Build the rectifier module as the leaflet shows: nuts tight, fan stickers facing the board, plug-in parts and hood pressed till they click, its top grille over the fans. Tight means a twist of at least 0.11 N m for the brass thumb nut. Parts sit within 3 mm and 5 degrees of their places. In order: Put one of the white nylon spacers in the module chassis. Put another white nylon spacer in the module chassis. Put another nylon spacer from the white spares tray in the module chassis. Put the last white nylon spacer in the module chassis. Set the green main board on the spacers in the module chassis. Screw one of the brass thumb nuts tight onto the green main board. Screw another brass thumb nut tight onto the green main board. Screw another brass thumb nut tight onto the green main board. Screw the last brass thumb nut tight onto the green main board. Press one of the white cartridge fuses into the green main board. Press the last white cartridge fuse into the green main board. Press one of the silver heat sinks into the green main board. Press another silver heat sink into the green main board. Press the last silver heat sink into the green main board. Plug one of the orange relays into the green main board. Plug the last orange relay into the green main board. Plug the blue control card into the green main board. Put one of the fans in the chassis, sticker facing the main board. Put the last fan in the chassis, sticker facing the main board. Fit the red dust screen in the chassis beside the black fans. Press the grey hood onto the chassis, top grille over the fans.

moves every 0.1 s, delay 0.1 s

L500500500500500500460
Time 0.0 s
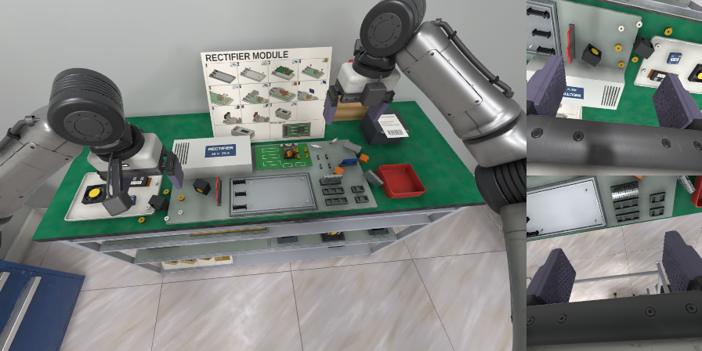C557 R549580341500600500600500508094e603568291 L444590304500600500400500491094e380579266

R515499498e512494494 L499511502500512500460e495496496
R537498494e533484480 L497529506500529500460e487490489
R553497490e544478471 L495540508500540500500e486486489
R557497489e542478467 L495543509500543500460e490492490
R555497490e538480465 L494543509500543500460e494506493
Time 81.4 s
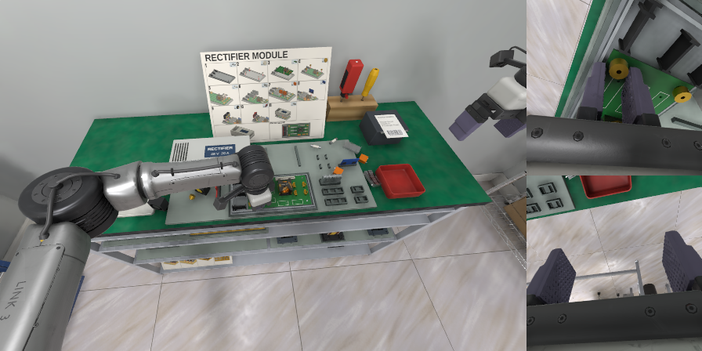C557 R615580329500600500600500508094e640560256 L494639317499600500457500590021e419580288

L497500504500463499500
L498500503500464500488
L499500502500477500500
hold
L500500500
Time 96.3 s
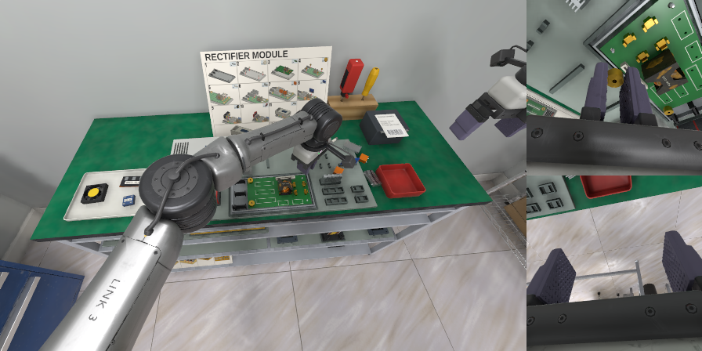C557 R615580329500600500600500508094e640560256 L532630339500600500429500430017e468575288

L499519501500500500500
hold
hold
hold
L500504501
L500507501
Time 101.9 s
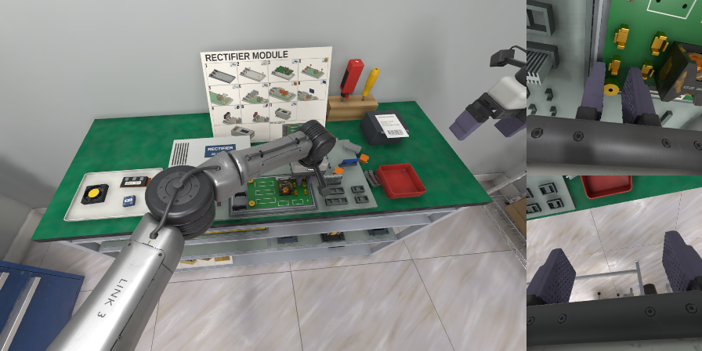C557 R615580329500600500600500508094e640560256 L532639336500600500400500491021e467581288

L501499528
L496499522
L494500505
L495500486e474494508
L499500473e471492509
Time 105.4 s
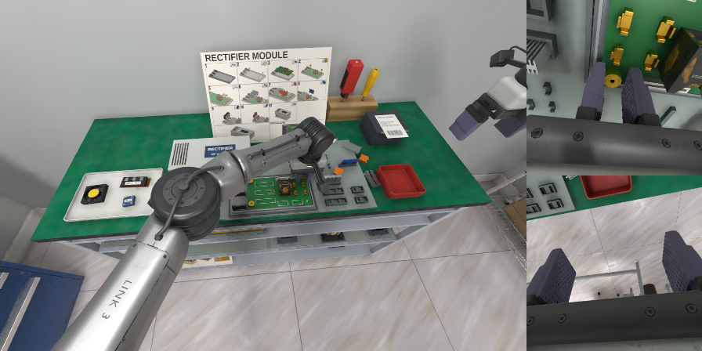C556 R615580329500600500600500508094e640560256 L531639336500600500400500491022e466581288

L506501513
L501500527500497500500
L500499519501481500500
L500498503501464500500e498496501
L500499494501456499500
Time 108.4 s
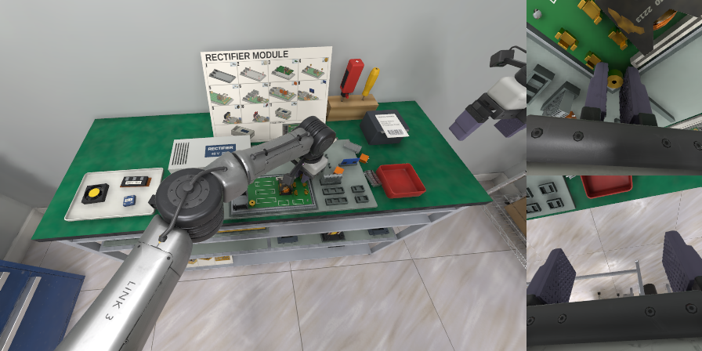C557 R615580329500600500600500508094e640560256 L531639339500600500446500584016e469581287

hold
hold
hold
L500500500500500500515
L500500500500500500505
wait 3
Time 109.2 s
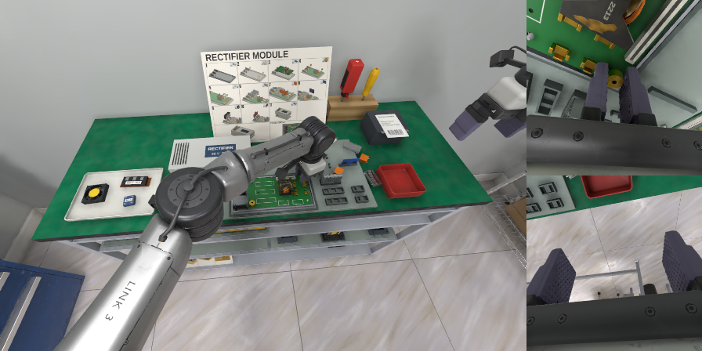C557 R615580329500600500600500508094e640560256 L531639339500600500458500591021e470580287

hold
L500490500
L499472500
L487465498500498500511
L467474494501495500500
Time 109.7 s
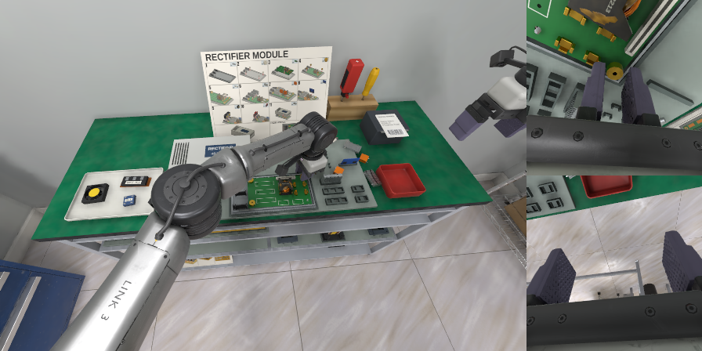C557 R615580329500600500600500508094e640560256 L531631339500600500458500591021e465575289

Re500501500 L449485490501492499500e434485510
L441493488501491499500e429488505
L439496487501490499500e430493499
L440497487500490498500e434495494
L439498488500490498500
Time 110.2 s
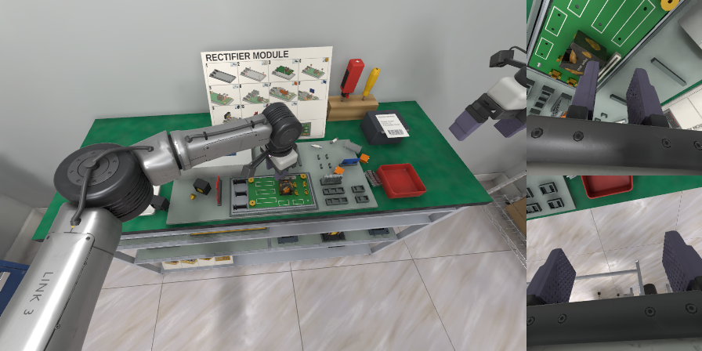C557 R615580329500600500600500508094e640561256 L503624333502600503444498583032e428569290

L438498488501490499500
L438497488501490499500
L439497487500490498500e443496476
L439498487500490498500e445496472
L439498488500490499500e451498471
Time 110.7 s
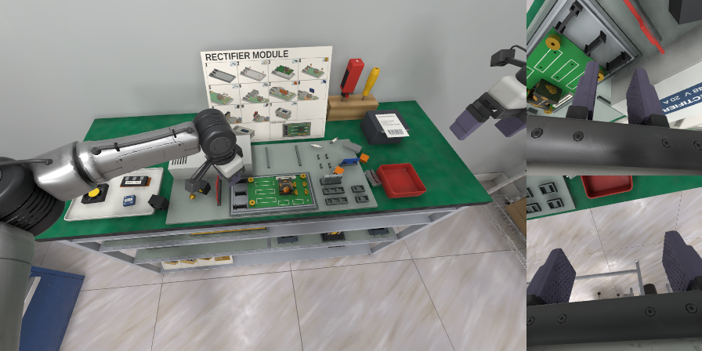C557 R615580329500600500600500508094e640560256 L466622326505600506428499569032e396567278

L442501488500491499500e455500469
L449507490501492499500
L463517492500494499500
L483526496
L497526499
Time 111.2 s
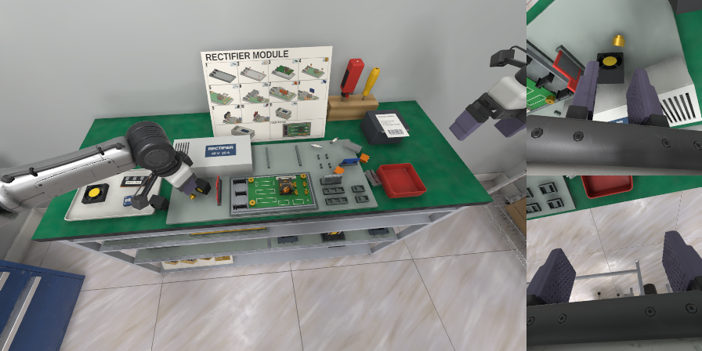C557 R615580329500600500600500508094e640560256 L443627321506600507420500560032e379571266

L501513501
hold
hold
hold
L500510500500501500500
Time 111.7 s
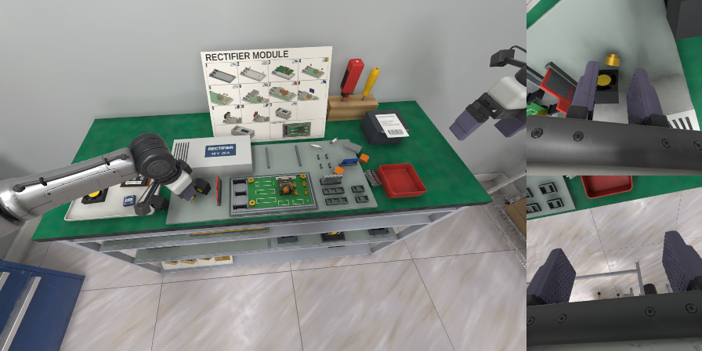C557 R615580329500600500600500508094e640560256 L443632322506600507420500560032e379573266

L500519500500503501500
L500519500
L500514500
L499513500
L500511500
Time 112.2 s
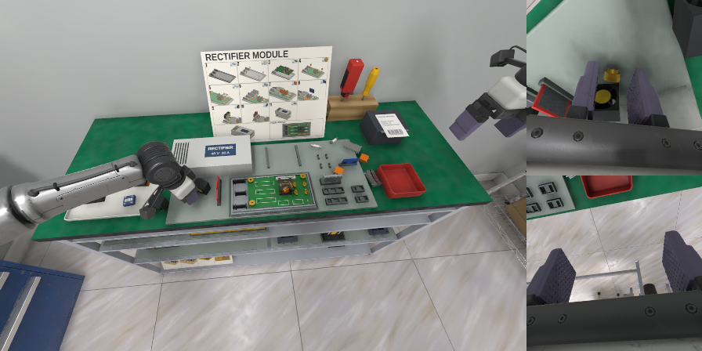C557 R615580329500600500600500508094e640560256 L443640322505600507422499562032e380577266

L500506500
L500502500
hold
L500500500500500500468
hold
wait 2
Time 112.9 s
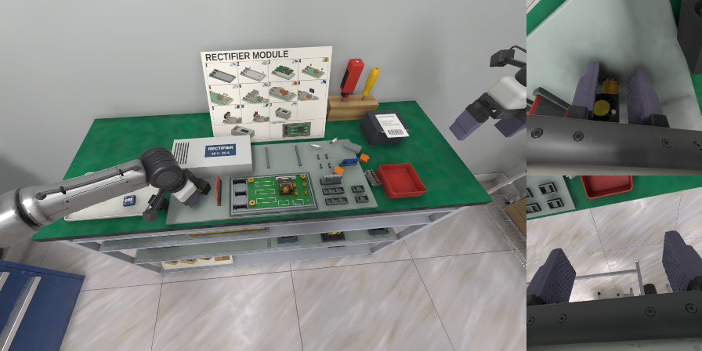C557 R615580329500600500600500508094e640560256 L443643322505600507422499562032e380578267

hold
hold
hold
hold
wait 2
L502487497498504504500e504487505
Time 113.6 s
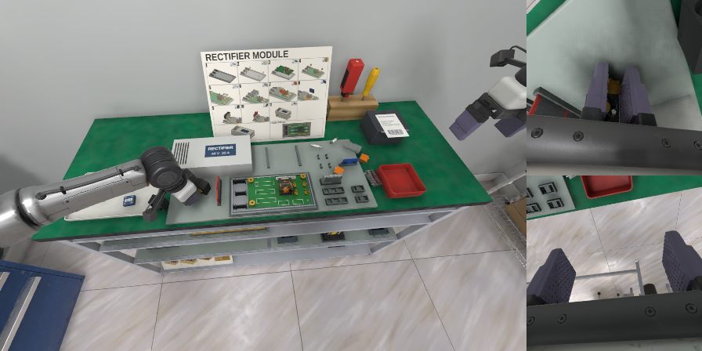C557 R615580329500600500600500508094e640560256 L443642322505600507422499562016e380578267

L504476493495509510500
L509480487490517518500
L513490480484523524500
L515496477480526526500
L514500479479524524500
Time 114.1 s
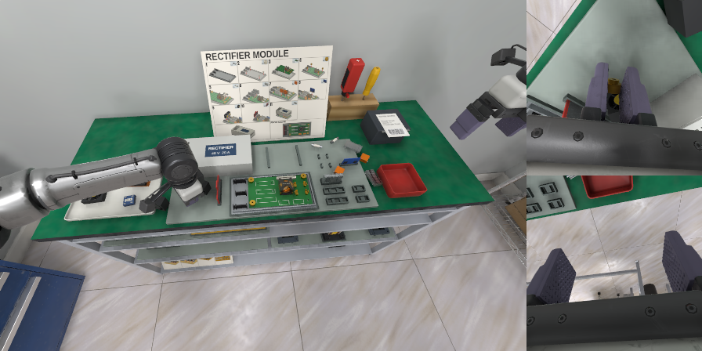C557 R615579329500600500600500508094e640560256 L447634315476597492444493583016e394569277

L509507486485516517500
L504513493492508509500
L500515497
L500513499
L500507500
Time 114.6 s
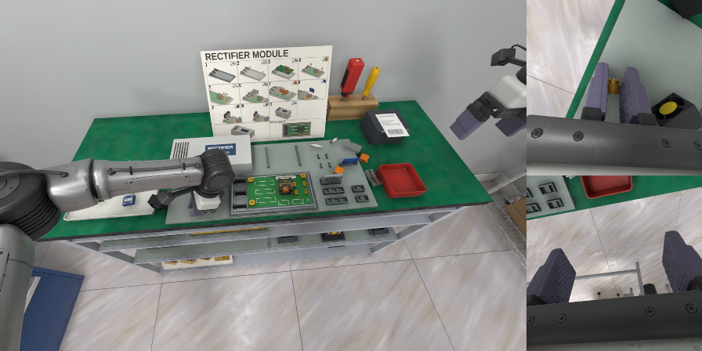C557 R615579329500600500600500508094e640560256 L450640309453586482463500593016e404572283

hold
hold
L500500500500500500514
L500500500500500500505
hold
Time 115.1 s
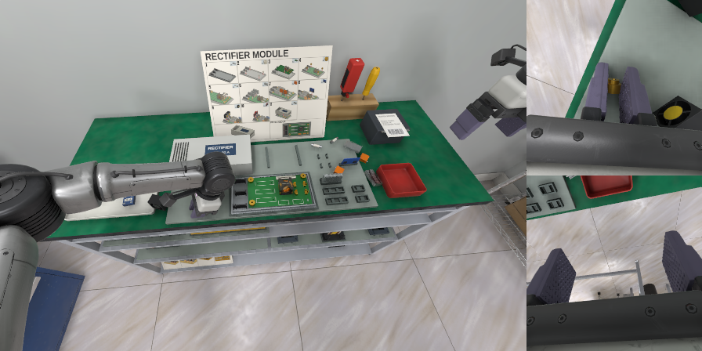C557 R615579329500600500600500508094e640560256 L450641309453586482463500593021e404572283

hold
hold
hold
L500498500
L500490500
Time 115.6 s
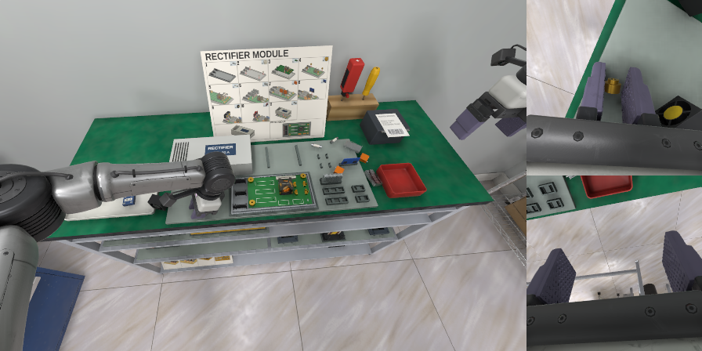C557 R615579329500600500600500508094e640560256 L450640309453586482463500593021e404572283

L500481500500500499511e498487499
L501478500501500496500e492485496
L501481501504500491500e485487492
L502490501507500483500e474497486
L503497501509500475500e464507479
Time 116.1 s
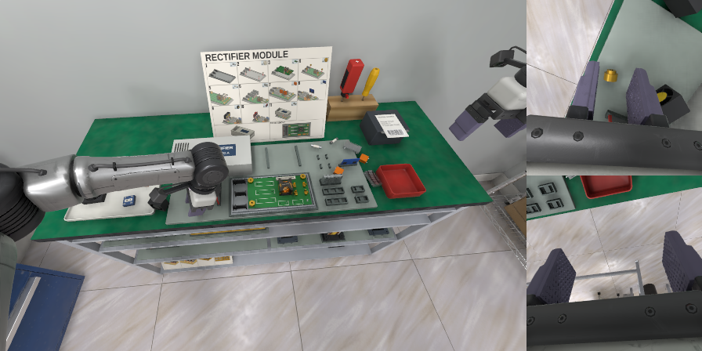C557 R615580329500600500600500508094e640561256 L451632310466593487463500593032e397567279

L504503501510500473500
L504505500510500475500
L502502500507500485500
L501501500502500495500
hold
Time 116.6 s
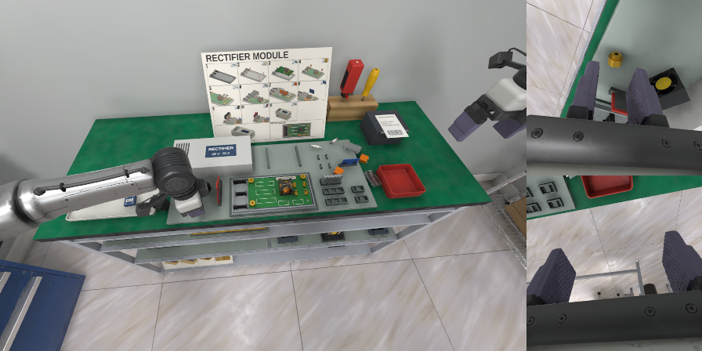C557 R615581329500600500600500508094e640561256 L453634310500600500463500593032e383573269

hold
L499500500
hold
hold
L500501500
hold
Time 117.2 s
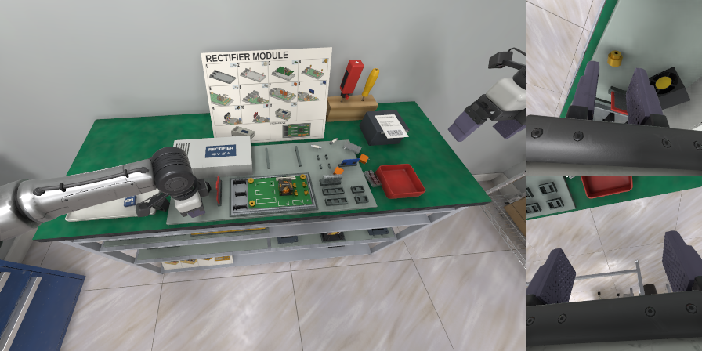C557 R615581329500600500600500508094e640561256 L453634310500600500463500593032e383573269

hold
hold
L499510500
L498520500500499500500
L498520499
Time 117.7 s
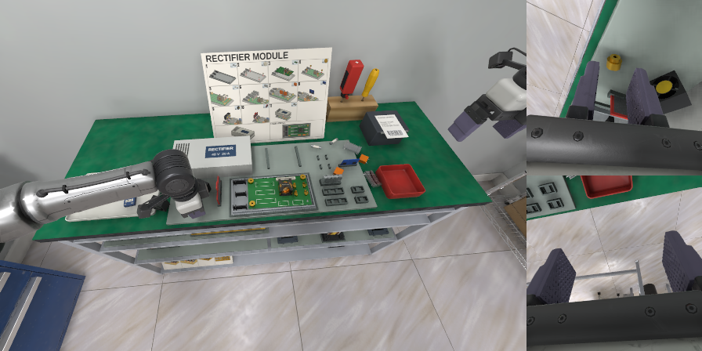C557 R615581329500600500600500508094e640561256 L452639310500600500463500593032e383575269

L499515500
L500513500e501503501
L500512500
L500506500
L500502500
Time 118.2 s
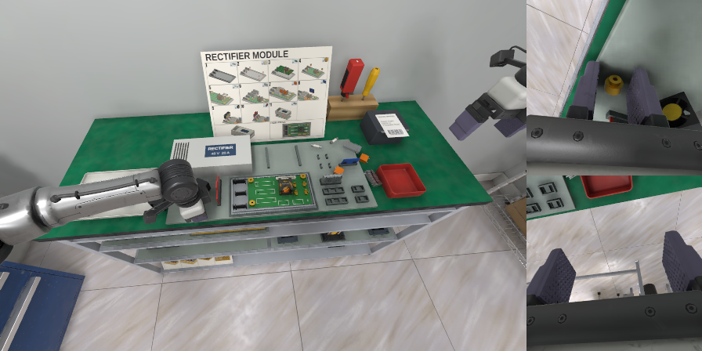C557 R615580329500600500600500508094e640560256 L452644310500600500463500593032e384577270

hold
L500500500500500500468
hold
hold
hold
hold
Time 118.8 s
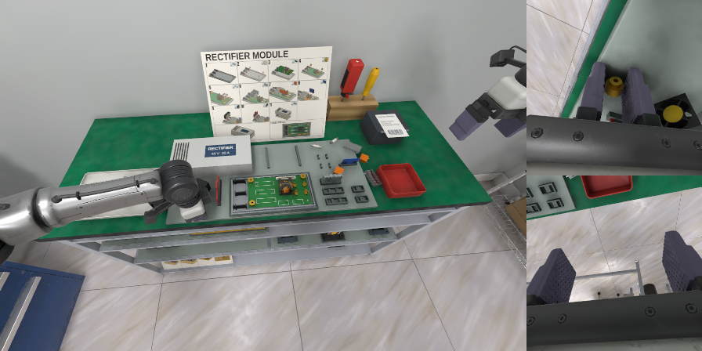C557 R615580329500600500600500508094e640560256 L452644310500600500463500593016e384577270

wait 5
L501499501
hold
hold
hold
L500492500
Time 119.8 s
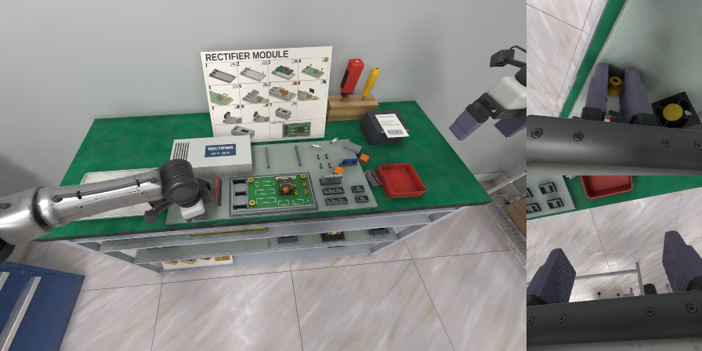C557 R615580329500600500600500508094e640560256 L452644310500600500463500593016e384577270

L500485500
L500492500
L501504500
L501509500
L500509500
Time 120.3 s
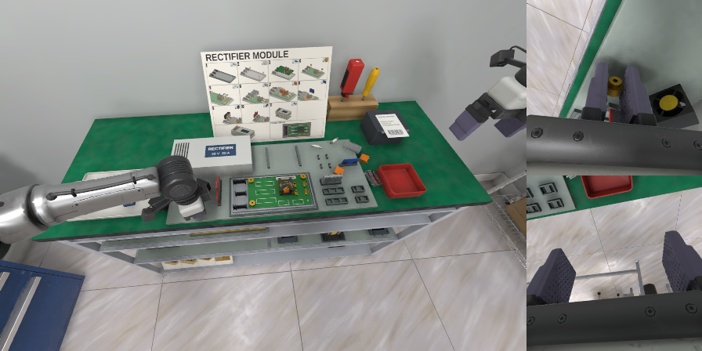C557 R615580329500600500600500508094e640560256 L452642310500600500463500593016e384577270

L500506500
hold
hold
hold
L499500500500500500515
L499500500500500500505
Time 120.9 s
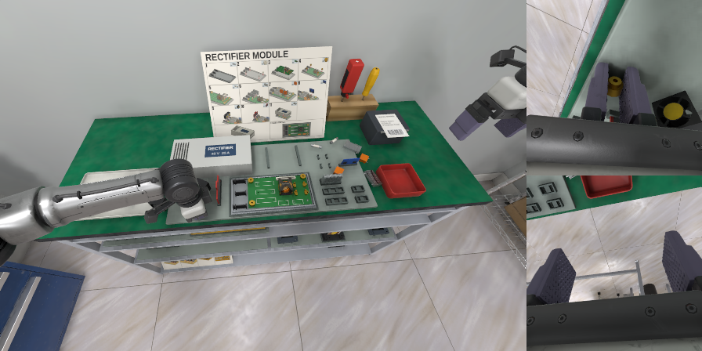C557 R615580329500600500600500508094e640560256 L452644310500600500463500593016e384577270

hold
hold
hold
hold
L500494500
